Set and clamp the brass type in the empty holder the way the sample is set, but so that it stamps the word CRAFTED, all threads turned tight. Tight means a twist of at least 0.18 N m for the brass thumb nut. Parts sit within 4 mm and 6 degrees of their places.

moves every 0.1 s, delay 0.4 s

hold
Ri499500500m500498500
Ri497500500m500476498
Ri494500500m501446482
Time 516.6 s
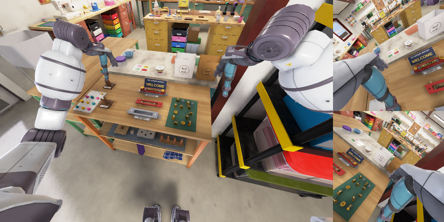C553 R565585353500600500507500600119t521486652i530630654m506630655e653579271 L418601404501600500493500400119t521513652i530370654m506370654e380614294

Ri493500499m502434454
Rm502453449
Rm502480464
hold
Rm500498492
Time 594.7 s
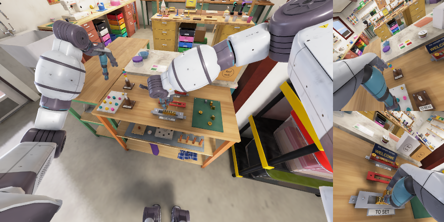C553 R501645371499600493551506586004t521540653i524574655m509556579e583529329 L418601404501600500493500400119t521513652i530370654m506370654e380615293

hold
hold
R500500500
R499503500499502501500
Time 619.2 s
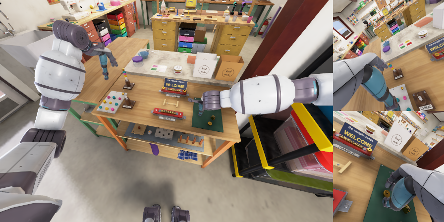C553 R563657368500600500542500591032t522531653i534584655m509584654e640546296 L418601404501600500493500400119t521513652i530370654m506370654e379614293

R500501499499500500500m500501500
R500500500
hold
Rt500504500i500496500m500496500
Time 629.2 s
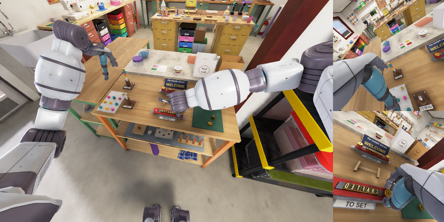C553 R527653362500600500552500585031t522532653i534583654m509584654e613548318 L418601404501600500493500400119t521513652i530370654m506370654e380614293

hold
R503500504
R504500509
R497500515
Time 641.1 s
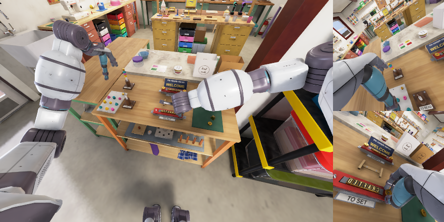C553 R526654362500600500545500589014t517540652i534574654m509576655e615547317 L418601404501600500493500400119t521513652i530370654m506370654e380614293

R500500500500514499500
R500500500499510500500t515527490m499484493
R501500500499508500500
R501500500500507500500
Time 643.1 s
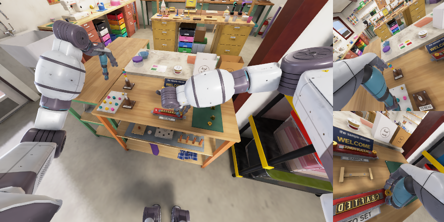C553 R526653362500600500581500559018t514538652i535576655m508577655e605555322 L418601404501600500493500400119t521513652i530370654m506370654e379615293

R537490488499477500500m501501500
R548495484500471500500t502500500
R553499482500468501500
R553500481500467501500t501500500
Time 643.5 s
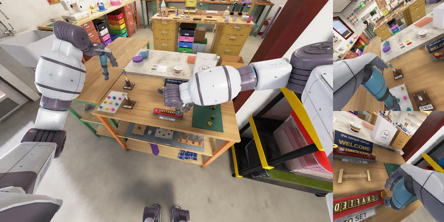C553 R529648361500600500577500564029t518533653i534582654m508584655e609550321 L418602404501600500493500400119t521513652i530370654m506370654e380615293

R552500481500467501500e565486429
R548500482500469501500e558495425
R542502485500473501500e551509425
R535505488500479501500e537518436
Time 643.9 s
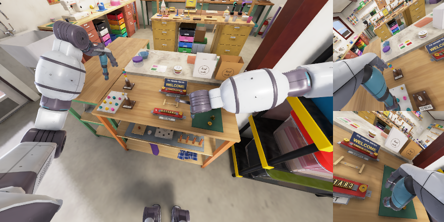C553 R552646353501600500537500593031t521533653i534583654m509584655e640541297 L418601404501600500493500400119t521513652i530370654m506370654e379615293

R525508492500486501500e523518455
R514507497500492500500e513512474
R505504499e505507489
hold
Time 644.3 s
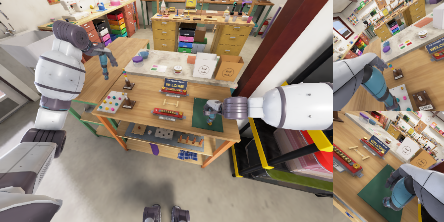C553 R568646347500600500502500600031t521532653i534583654m509584655e657541274 L418601404501600500493500400119t521513652i530370654m506370654e379615294

hold
hold
R500504500
R500509500e501509499
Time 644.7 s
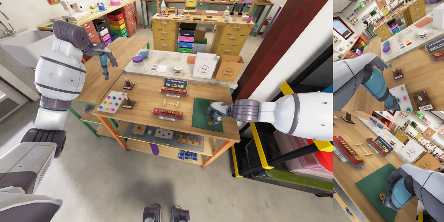C553 R573649345501600500491500600031t521532653i534583654m509584655e663546261 L418601404501600500493500400119t521513652i530370654m506370654e379615293

R500513499e501514498
R500514499500500501500e500512499
R500514500
R500514500
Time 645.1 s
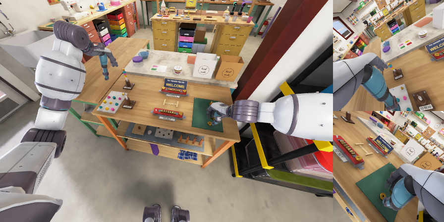C553 R573650345500600500491500600031t521532653i534583654m509584655e663547261 L418601404501600500493500400119t521513652i530370654m506370654e379615294

R500513499
R500509500
R500505500
hold
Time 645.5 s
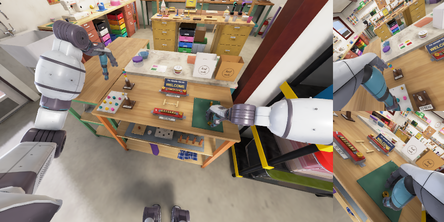C553 R573656345500600500491500600031t521532653i534583654m509584655e663551261 L418601404501600500493500400119t521513652i530370654m506370654e379615294

hold
hold
hold
Rt500501500i500499500m500498500
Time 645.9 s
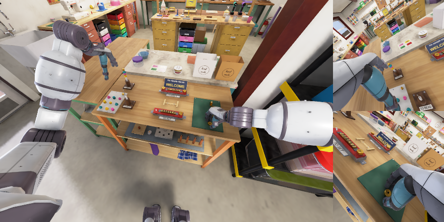C553 R573659345500600500491500600031t521532653i534583654m509584655e663553262 L418601404501600500493500400119t521513652i530370654m506370654e379615293

R500501500t500505500i500496500m500495500
Rm500495500
R499501500t500504500i500496500m500495500
Rt500504500i500496500m500495500
R500498500t500504500i500496500m500495500
R501489500t500499500i500496500m499500500
R498479501t501503499i499500500m500498499
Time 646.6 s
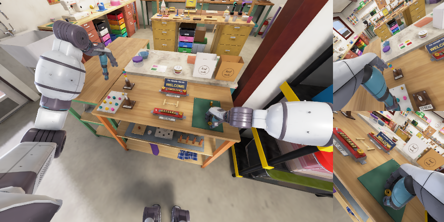C553 R573659345500600500491500600024t521536653i534580654m509580655e663553262 L418601404501600500493500400119t521513652i530370654m506370654e379615293

R486472504t501508498i499499499m500496498
R472473508t501512497i499497499m500494498
R454482514t501512497i499495499e477493545
R441493518e465499561
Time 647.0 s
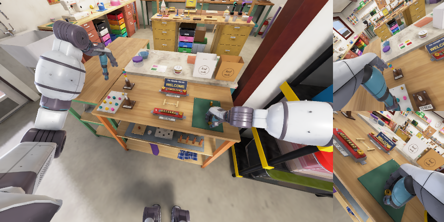C553 R573656345500600500491500600020t521536654i534576655m509577655e663552260 L418601404501600500493500400119t521513652i530370654m506370654e379614293

R435498521i499494498m499494497e458503565
R435501519e455506561
R436499519e451506556
R436499517e449507552
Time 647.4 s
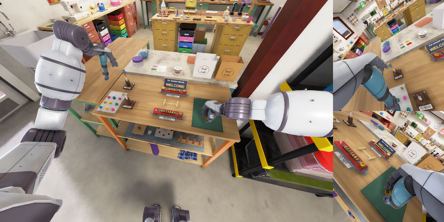C553 R562647348499600500491500600018t521539653i533577655m509576655e659550271 L418601404501600500493500400119t521513652i530370654m506370654e379615294

R436499518e446507548
R436501518e444508543
R435499520
R437500518
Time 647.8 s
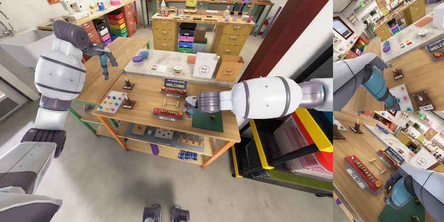C553 R531647358500600500491500600017t521538653i533576654m508576654e634552302 L418601404500600500493500400119t521513652i530370654m506370654e380614294

R446501515
R456501512
R469503509
R480505506
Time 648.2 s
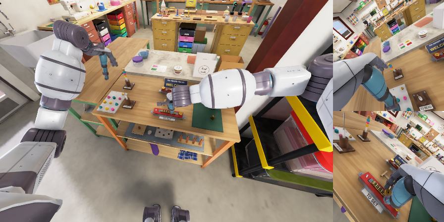C553 R507647365500600500491500600017t521538653i533576654m508575654e616554316 L418601404500600500493500400119t521513652i530370654m506370654e380614294

R491504503
hold
hold
Rt500511497m500496499
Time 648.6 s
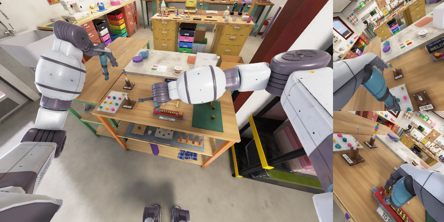C553 R488648371500600499491501600017t521538653i533576654m508575654e598558325 L418601404501600500493500400119t521513652i530370654m506370654e380615294

hold
R499502499
R498503497
R499504498
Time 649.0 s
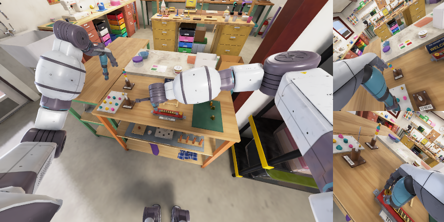C553 R485649372500600500491500600017t521538653i533576654m508575654e596559326 L418601404501600500493500400119t521513652i530370654m506370654e379615294

R501504501
R501504501
R500504500
R500504500
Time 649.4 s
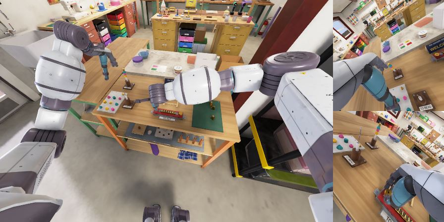C553 R485650371500600500491500600017t520539653i533576654m509576655e595559326 L418601404501600500493500400119t521513652i530370654m506370654e380615293

R500503500
R500503500
hold
R500501500
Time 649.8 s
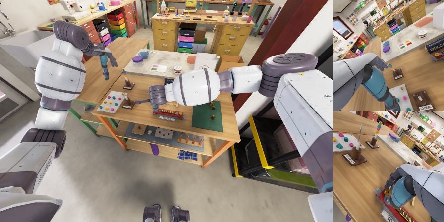C553 R485651371500600500491500600017t520539653i533576654m509576655e595560326 L418601404501600500493500400119t521513652i530370654m506370654e379615294

hold
hold
R501500502t502507498i500497499m500497499
R501500503500501500500t500502500i500499500m500499500
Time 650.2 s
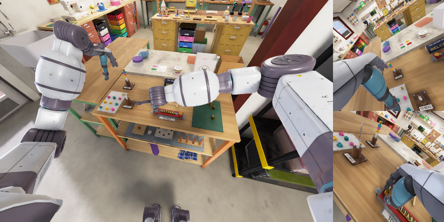C553 R485653371500600500491500600017t520539653i533576654m509576654e595561326 L418601404501600500493500400119t521513652i530370654m506370654e380615294

R500500506t499500500i500501500m500501500
R498501509t499500500
R488502510t500501499i500502500m500502500
R480502505i500502500m500502500e479500508
R484502490t502504498i500504500m500504500
R498500477t503503499i500505500m500506500
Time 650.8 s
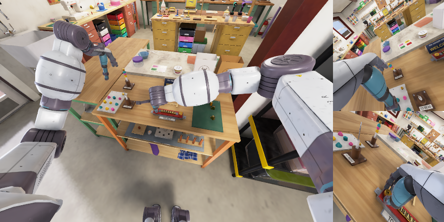C553 R485653373500600500492500600021t519534654i533576654m509576654e594561326 L418601404501600500493500400119t521513652i530370654m506370654e380615294

R523498481500500500500t502499500
R541497496t501498501m500501500
R533499515m500493498
R510502526
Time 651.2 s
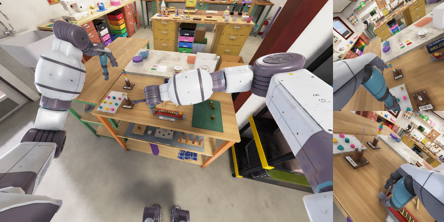C553 R479653372500600500492500600024t519534653i533579654m509579654e590561328 L418601404501600500493500400119t521513652i530370654m506370654e380614293

R477502519
R458503502
R468501481t503502500i500501500
R492499471t507508499
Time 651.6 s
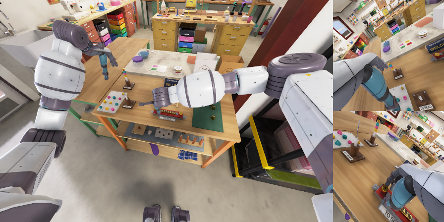C553 R490652371500600501492499600032t521533653i534586655m509584655e599559324 L418601404501600500493500400119t521513652i530370654m506370654e379615294

R524498479t502503499
R542498497t500501500
R534500518t499499500m498489497e523491492
R509502530i498492499m499493498
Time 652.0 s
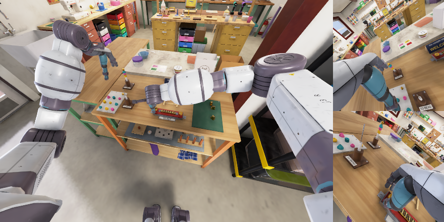C553 R480653372500600499492501600033t520530654i534583654m509584654e590561327 L418601404501600500493500400119t521513652i530370654m506370654e380614293

R477501523m500499500
R458503504
R468502481t504503500
R492500469t509510500m500501500
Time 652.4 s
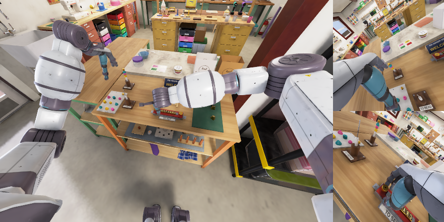C553 R490652370500600500492500600033t522533653i534588655m509584654e599559324 L418601404501600500493500400119t521513652i530370654m506370654e379615293

R524498477t503504500
R542497496t500501500
R533500518m498490498
R510502530m499494499
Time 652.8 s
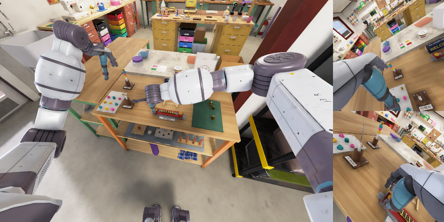C553 R480653373500600499492501600034t520529653i534583654m509583654e590561328 L418601404501600500493500400119t521513652i530370654m506370654e380614293

R477502522m500499500
R458502504e463502513
R468501481
R492499469t508510499
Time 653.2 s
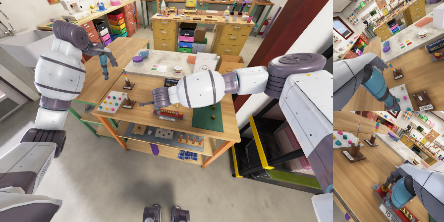C553 R490652372500600500492500600031t522533653i534585655m509584655e598559325 L418601404501600500493500400119t521513652i530370654m506370654e379615294

R524500476t502504499
R542498496t500501500
R534500518m498489497
R510501531
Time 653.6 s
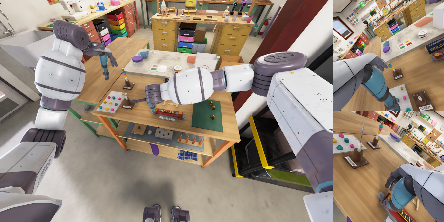C553 R480653371500600500492500600032t521531653i534583654m509583655e591560327 L418601404501600500493500400119t521513652i530370654m506370654e380614293

R477501523m500499499
R458502504m500501500
R468502480
R491500469t509510499
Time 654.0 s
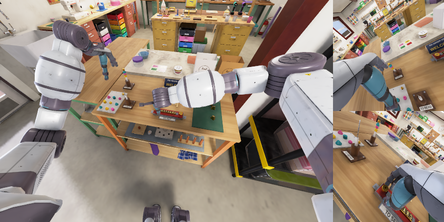C553 R490652370500600500492500600033t521533653i534587655m509584655e599559324 L418601404501600500493500400119t521513652i530370654m506370654e379615293

R523499477t503504499
R542497496t501501500
R534500518t499499500m499490498e524490492
R510502530m500494499
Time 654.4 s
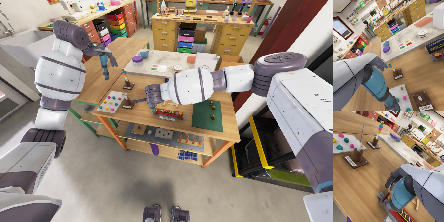C553 R480653373500600499492501600034t519529654i534583654m509584654e590561328 L418601404501600500493500400119t521513652i530370654m506370654e380614293

R477501522m500499500
R460502506
R478501491
R507499487t508511500
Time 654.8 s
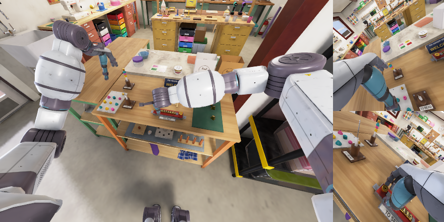C553 R490653372500600500492500600031t522533653i534585655m509584654e598558325 L418601404501600500493500400119t521513652i530370654m506370654e379615294

R517499490t503505500
R510500495t501501500
hold
Rt499499500
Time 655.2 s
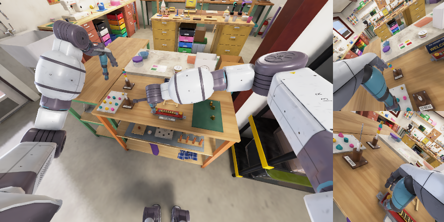C553 R481653374500600499492501600035t519528653i534583654m509583654e591560328 L418601404501600500493500400119t521513652i530370654m506370654e380615293

hold
hold
R500499505
R497500509
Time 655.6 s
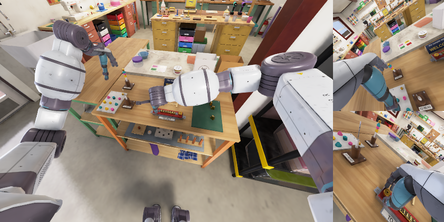C553 R485653372500600500492500600030t522533653i534583654m509583654e594560326 L418601404500600500493500400119t521513652i530370654m506370654e379615294

R487501510
R478502506
R484501488t501505499
R499500471t501505499
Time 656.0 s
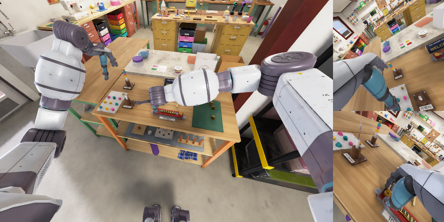C553 R485653372500600500492500600031t521532653i534583654m509583654e594559326 L418601404501600500493500400119t521513652i530370654m506370654e379615294

R525498476t500501500
R541497496
R533500518m499490497
R510502531m499494498
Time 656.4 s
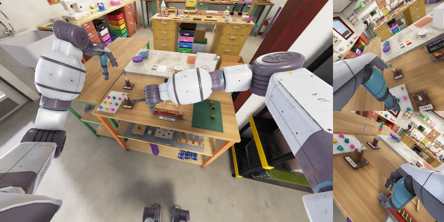C553 R479653371500600500492500600031t521532653i534583654m509584654e591561327 L418601404501600500493500400119t521513652i530370654m506370654e380614293

R477502523m500499500e474499510
R458502504
R467501480t505504500
R491501468t510511499
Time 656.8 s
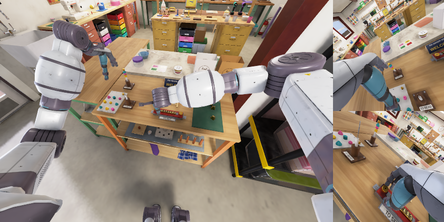C553 R490652371500600501492499600033t521532653i534587655m509584654e599559325 L418601404501600500493500400119t521513652i530370654m506370654e379615294

R524499477t503504499
R542498497t500501500
R534500518499500500500t499499500m498490497
R510502530m499493498
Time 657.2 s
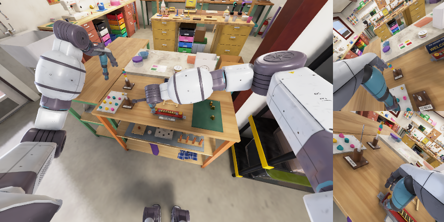C553 R479653373500600499492501600034t519529654i534583654m509584654e589560328 L418601404501600500493500400119t521513652i530370654m506370654e380615293

R478502523m500499500
R458502504
R467501480
R491501469t510511500m500501500e496501501
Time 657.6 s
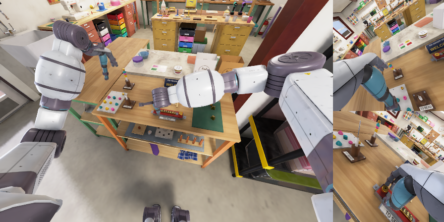C553 R489652370500600500491500600032t522533653i534587655m509584655e599559325 L418601404501600500493500400119t521513652i530370654m506370654e379615294

R523499477t503504500
R542497496t500501500
R534500518m499490498
R511502531t499499500m499493498
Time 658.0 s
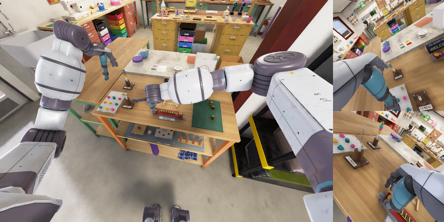C553 R479653373500600499491501600034t520529653i534583654m509583654e590560328 L418601404501600500493500400119t521513652i530370654m506370654e380615293

R478502523m500499499
R458502504m500501500
R467501480
R491501468t510511500
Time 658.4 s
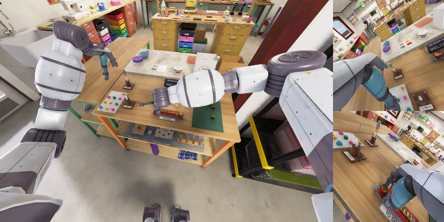C553 R489652371500600500491500600033t522533653i534587655m509585655e598558325 L418601404501600500493500400119t521513652i530370654m506370654e379615294

R524499477t503504500
R542498496t500501500
R534500518m498490498
R510503531m499493498e499494501
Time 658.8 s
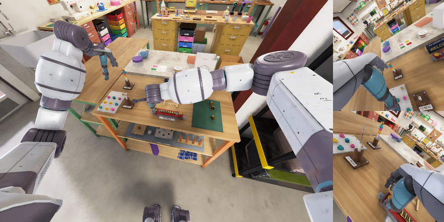C553 R479653371500600499491501600033t520530653i534583654m509584654e591560328 L418602404501600500493500400119t521513652i530370654m506370654e380615293

R477503523m500498500
R458501505m501500500
R468501480m500501500
R490500467t514510500m500501500
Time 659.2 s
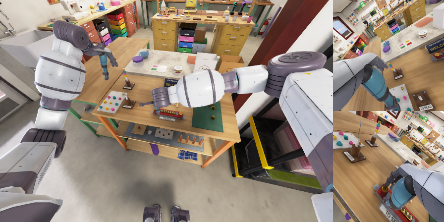C553 R490653372500600500491500600031t522533653i534585655m509584655e597558325 L418601404501600500493500400119t521513652i530370654m506370654e379615294

R522499477
R541498497t501501500
R535501519m498490497
R513503531i498498500m499491498
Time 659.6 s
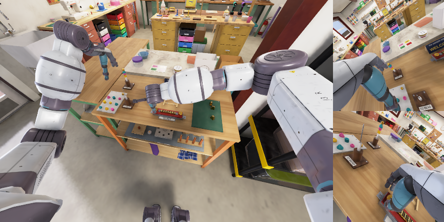C553 R479653373500600499491501600034t518528654i534583654m509583654e589559328 L418602404501600500493500400119t521513652i530370654m506370654e380615293

R479504523m500498500
R459501506500498499500m500500501
R475501489500486500500
R499501483501474501500t514510500m500501500e521488494
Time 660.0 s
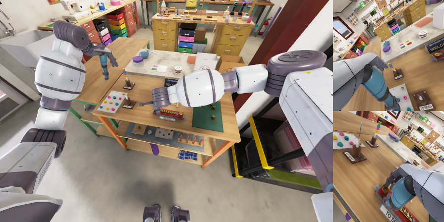C553 R490653373500600500491500600031t522532653i534584655m509584654e598558325 L418601404501600500493500400119t521513652i530370654m506370654e379615294

R516501489501473501500t507508499
R515500495500479501500t501502500
R508501499499488501500t499499500
hold
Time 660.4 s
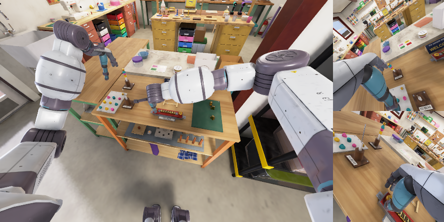C553 R481653374501600499483501598036t518527654i533584655m509583655e592558327 L418602404501600500493500400119t521513652i530370654m506370654e380615293

Rt499499500
R499500500500500500500
R501499500t499501500i500498500m500498500
Rt499505500i500495500m500495500
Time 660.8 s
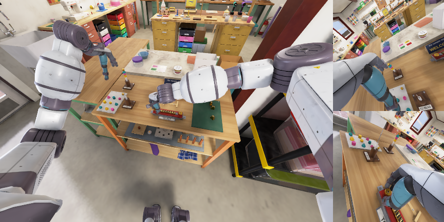C553 R485653371500600500453500589030t522533653i533584655m509584654e600553324 L418601404501600500493500400119t521513652i530370654m506370654e379615294

Ri500495500
Rt500504500i500495500m500495500
Rt500504500i500499500m500495500
Rt500504500m500498500
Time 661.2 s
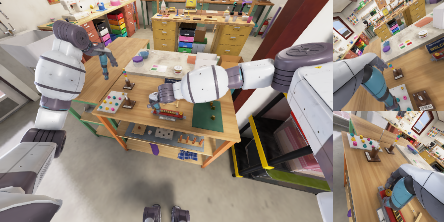C553 R485653371500600500453500588030t522533653i533583655m509583654e601553324 L418601404501600500493500400119t521513652i530370654m506370654e380615293

Rt500504500m500501500
Rt501509498i500493499m500495498
Rt502518493i499488496m499489495
Rt502522491i498486495m499486494
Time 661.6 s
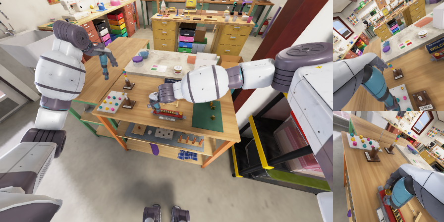C553 R485653371500600500453500588019t521538653i533579655m509577655e601553324 L418601404501600500493500400119t521513652i530370654m506370654e380615293

Rt502517494i498490497m499489496
R499500500t502518494
R499499501t503522493i498489497m500489496
R499500501500503500500t503525492i498488496m500488495
